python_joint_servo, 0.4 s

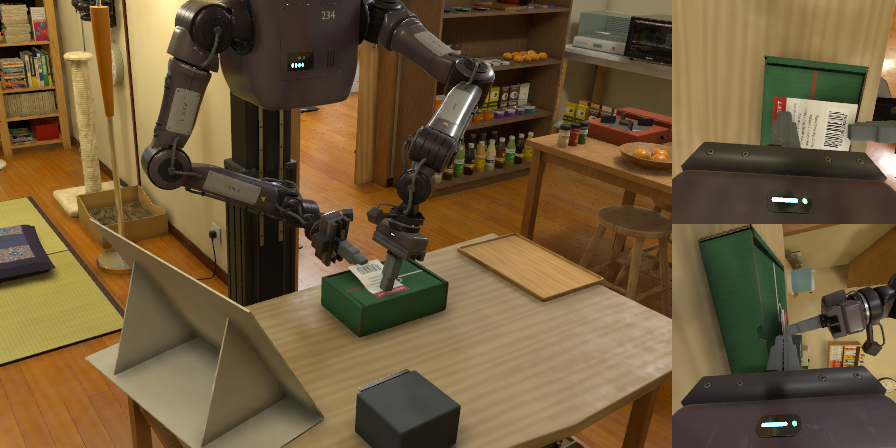R joints -2 23 -80 93 70 -8 -68, 390 -34 847, 97 11 -21, 21 0 98, 0. L joints 69 12 -93 71 -63 -8 52, 489 -41 842, -1 -26 -97, -100 3 0, 0. Torso joints 798. Base. Camera 1417 -823 1494, -75 53 -40, 56 83 3
right.servo_j([-0.030, 0.404, -1.395, 1.618, 1.227, -0.132, -1.186])
right.gripper.move(0.000)
left.servo_j([1.200, 0.217, -1.631, 1.233, -1.094, -0.139, 0.913])
left.gripper.move(0.000)
torso.move(0.798)
base.move(0.000, 0.000, 0.000)

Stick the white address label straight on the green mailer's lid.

right.servo_j([-0.050, 0.417, -1.403, 1.655, 1.245, -0.129, -1.203])
right.gripper.move(0.037)
left.servo_j([1.194, 0.213, -1.636, 1.221, -1.086, -0.140, 0.907])
left.gripper.move(0.001)
